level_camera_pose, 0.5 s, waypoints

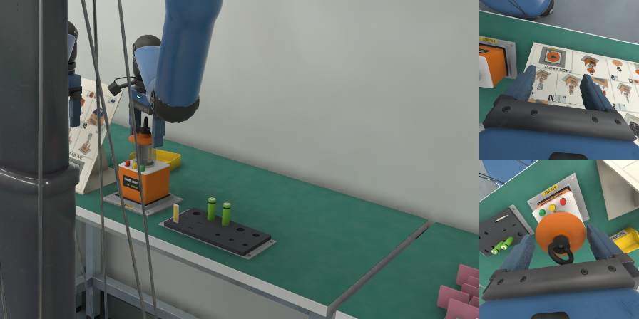R -197 584 1738, 0 100 0, -63 0 77, 94. L -425 574 1809, 0 100 0, -82 0 57, 80. Base. Camera 765, 2 34 94, 100 -7 0
R451646684500600500437500577094 L394643702500600500418500557080 B500500500

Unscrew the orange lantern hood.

R451646685500600500541500591094
